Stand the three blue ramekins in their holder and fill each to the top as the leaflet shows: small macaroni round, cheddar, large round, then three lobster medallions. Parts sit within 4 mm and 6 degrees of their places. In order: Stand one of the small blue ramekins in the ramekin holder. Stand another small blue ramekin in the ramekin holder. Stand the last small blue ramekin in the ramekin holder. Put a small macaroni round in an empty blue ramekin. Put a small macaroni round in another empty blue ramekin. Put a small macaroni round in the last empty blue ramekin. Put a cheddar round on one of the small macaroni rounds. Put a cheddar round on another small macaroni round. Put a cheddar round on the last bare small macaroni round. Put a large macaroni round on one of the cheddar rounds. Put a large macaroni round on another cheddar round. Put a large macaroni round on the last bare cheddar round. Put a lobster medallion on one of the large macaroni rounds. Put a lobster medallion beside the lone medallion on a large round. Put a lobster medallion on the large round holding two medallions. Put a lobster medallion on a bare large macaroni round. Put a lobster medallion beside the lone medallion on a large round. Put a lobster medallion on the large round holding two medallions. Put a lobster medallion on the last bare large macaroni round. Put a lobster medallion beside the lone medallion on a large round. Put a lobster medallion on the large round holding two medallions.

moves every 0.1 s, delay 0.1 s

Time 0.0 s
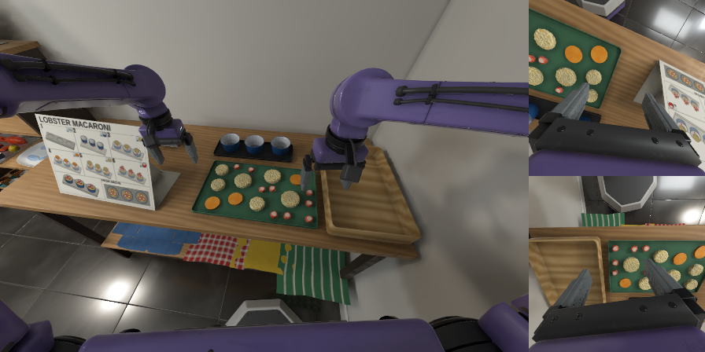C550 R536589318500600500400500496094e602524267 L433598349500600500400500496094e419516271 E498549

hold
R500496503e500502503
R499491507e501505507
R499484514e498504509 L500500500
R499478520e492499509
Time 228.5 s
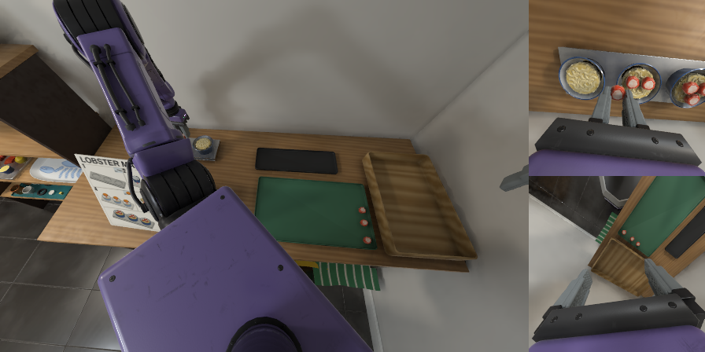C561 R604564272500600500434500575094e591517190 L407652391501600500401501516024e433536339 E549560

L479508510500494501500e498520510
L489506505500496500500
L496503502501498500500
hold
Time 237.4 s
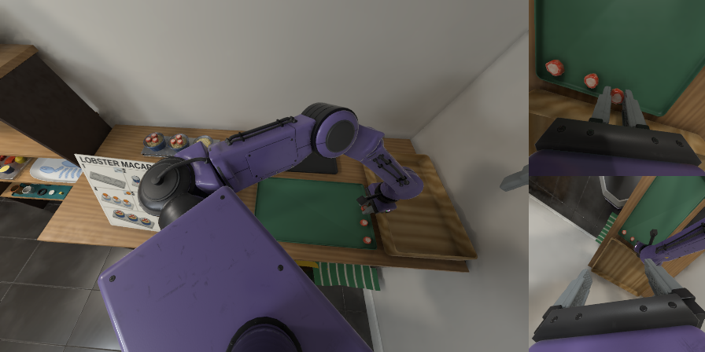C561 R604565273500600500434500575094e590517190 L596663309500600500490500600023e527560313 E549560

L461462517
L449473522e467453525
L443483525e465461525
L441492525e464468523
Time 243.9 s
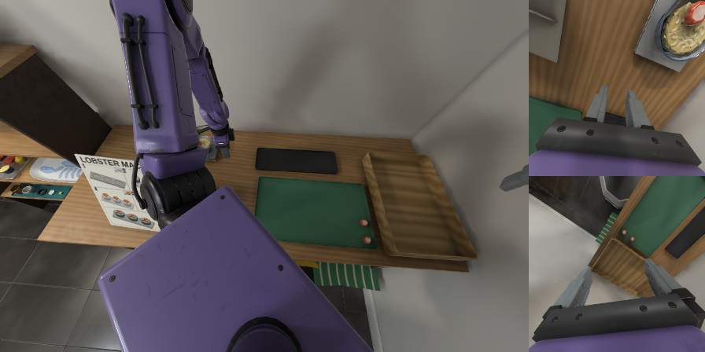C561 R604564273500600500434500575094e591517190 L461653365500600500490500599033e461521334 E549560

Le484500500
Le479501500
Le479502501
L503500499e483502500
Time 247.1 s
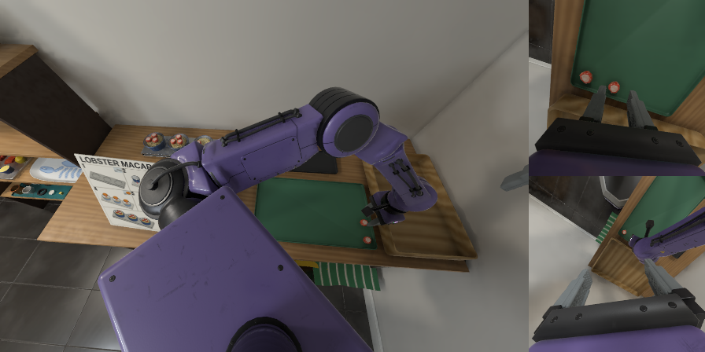C561 R604564273500600500434500575094e590517190 L594661296499600500490500599039e528553305 E549560

L502515499e501515505
Le500505502
hold
hold
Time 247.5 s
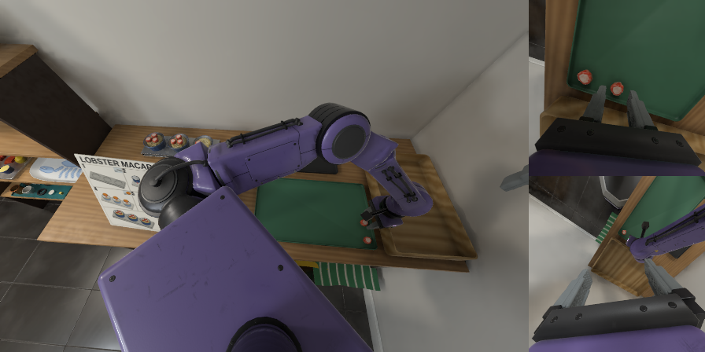C561 R604564272500600500434500575094e591517190 L596666296500600500490500599039e530561306 E549560

L500505500
L500511500e500511504
L500515500e500515505
L500516501e499515505
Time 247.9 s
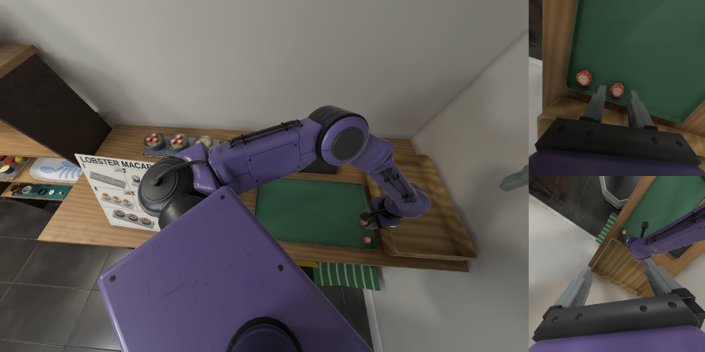C561 R604564273500600500434500575094e591517190 L596669296500600500490500599039e530562306 E549560

L500513501e500513503
L500510500e500511503
Le499507504
L500502500
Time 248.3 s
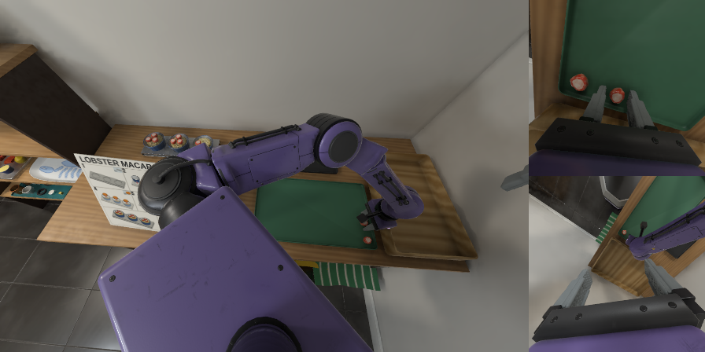C561 R604564273500600500434500575094e590517190 L596673296500600500490500599039e530567308 E549560

hold
hold
hold
L500500500500500500479
hold
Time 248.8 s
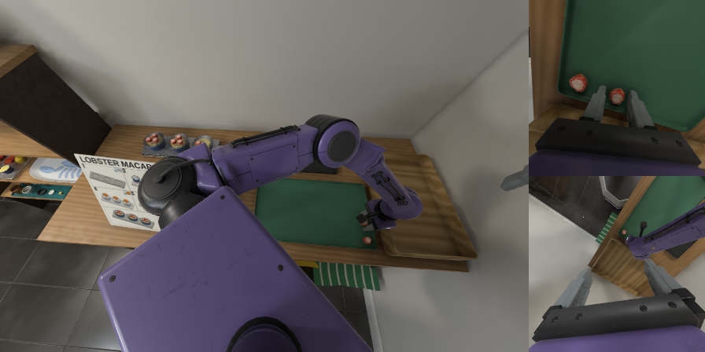C561 R604564273500600500434500575094e590517190 L596673296500600500490500599039e530568309 E549560

hold
hold
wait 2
L500491500e497496506
L499480500e494488511
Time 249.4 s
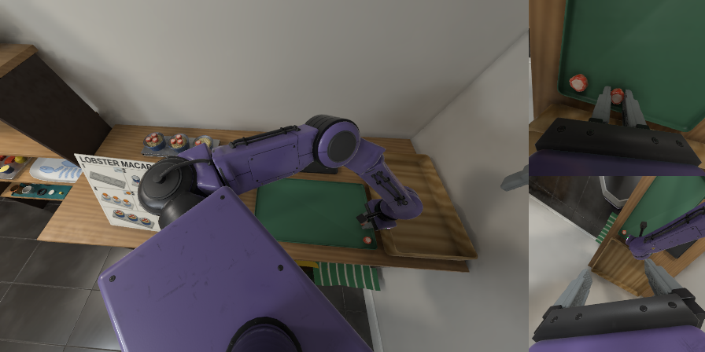C561 R604564273500600500434500575094e590517190 L596673296500600500490500599024e530568309 E549560

L497466503e491476514
L491459505500500500500e488465514
L478458512e481456519
L464462518e475451521
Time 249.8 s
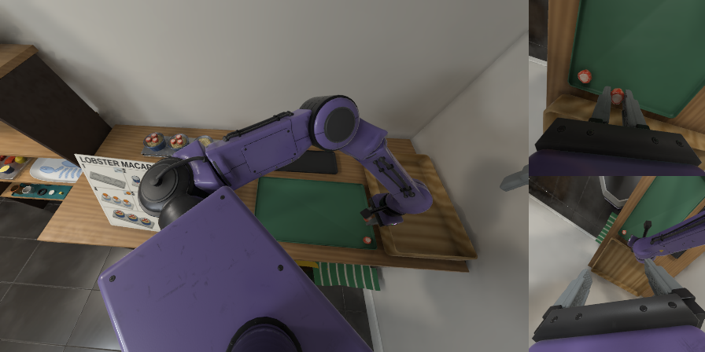C561 R604565273500600500434500575094e590517190 L594661297501600500490500599024e527561313 E549560

L452473525
L446482528
L443491530
L443496530
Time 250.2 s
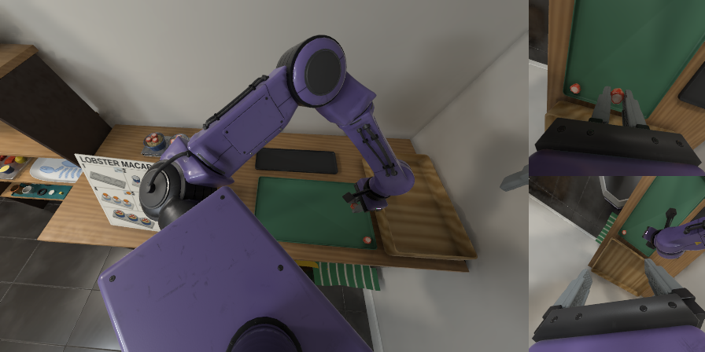C561 R604564273500600500434500575094e591517190 L575651307501600500490500599024e513540323 E549560

L443499530e463480523
L443500530e462483523
L443501530e461485521
L443501530e460486518
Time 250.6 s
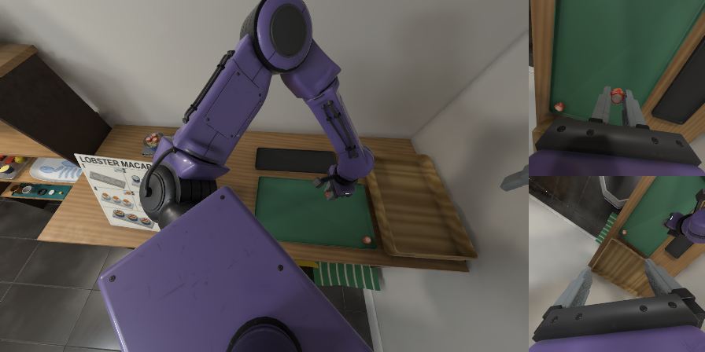C561 R604564273500600500434500575094e591517190 L554651319501600500490500599024e499533332 E549560

L442501530e458488516
L442500530e456489515
L443500530e454491514
L443501530e452494512
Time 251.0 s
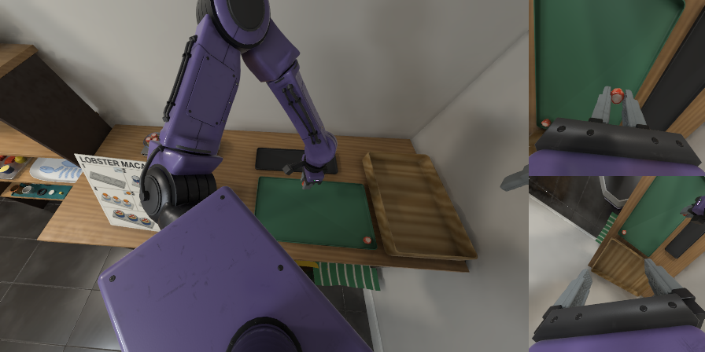C561 R604564273500600500434500575094e591517190 L533651330501600500490500599024e483529338 E549560

L443501530e450496509
L442501530e447498506
L442500530e446499503
L442501530e445501500
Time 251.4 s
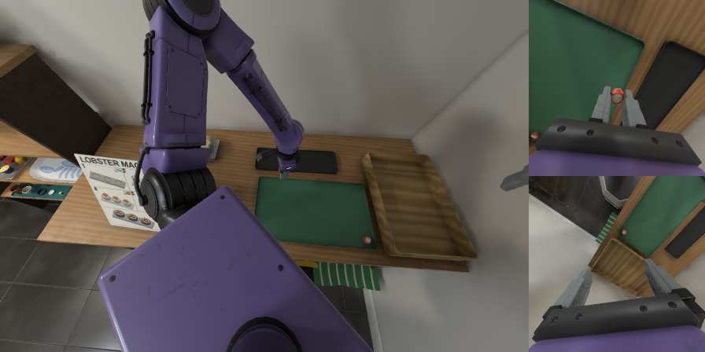C561 R604564272500600500434500575094e591517190 L512651341501600500490500599024e462528340 E549560

L442501530e447502496
L443501530
L443501529e465494487
L443501529e480489484
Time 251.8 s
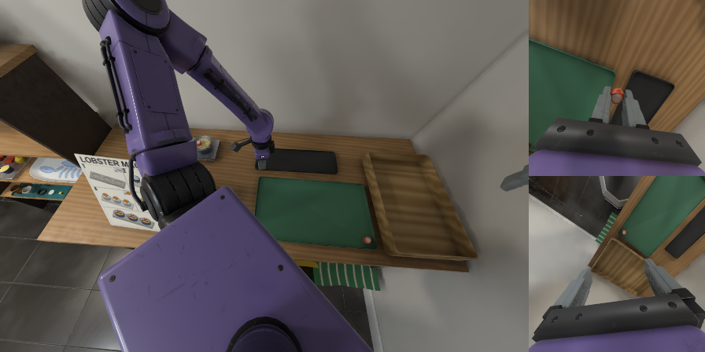C561 R604564272500600500434500575094e591517190 L494651350501600500490500599024e447528339 E549560

L442500530e489487484
L442499531e489490486
L442499531e490493490
L442500531e495495493
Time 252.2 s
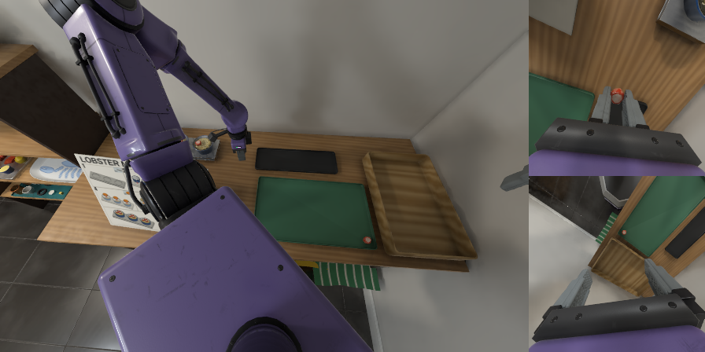C561 R604564273500600500434500575094e590517190 L473651361501600500490500599024e440525333 E549560

L442500531e498498497
L443500531e498501500
L444501530e495505502
L446502528e493509505
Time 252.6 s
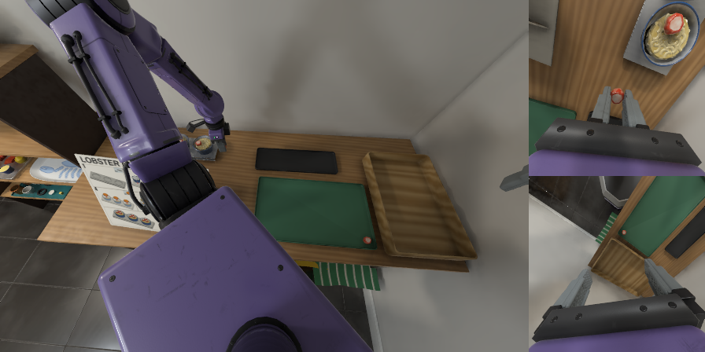C561 R604565273500600500434500575094e591517190 L450651374500600500490500599024e436525332 E549560

L451504525e491512506
L458505522e493512507
L469507516e497512508
L479508511e501510508
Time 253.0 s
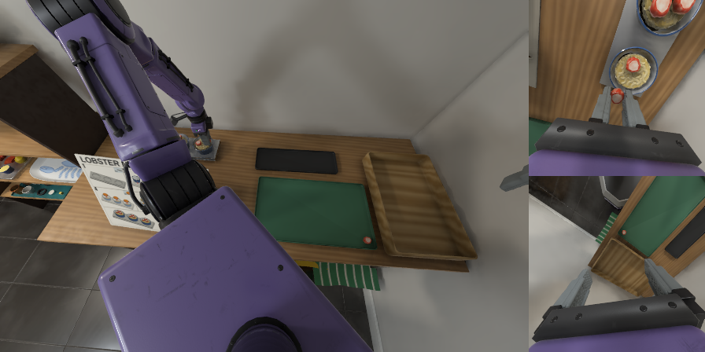C561 R604564272500600500434500575094e591517190 L435653382500600500490500599024e434528333 E549560

L489505506e502506506
L496502502500500500500e501503503
L500500500
hold
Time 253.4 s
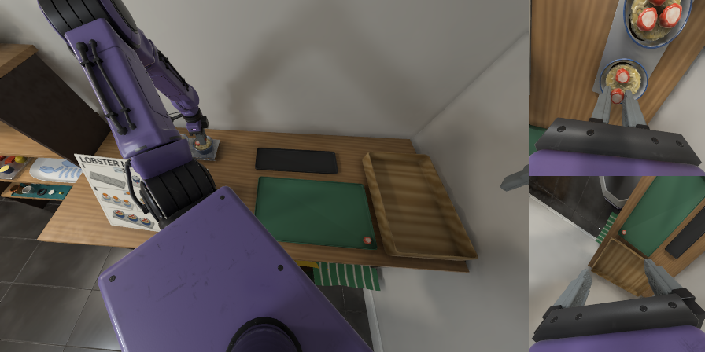C561 R604564272500600500434500575094e590517190 L430655384500600500490500599024e434531336 E549560

hold
L500503500
L500506500e504503505
L500509500e505505506
L500509500e506505507
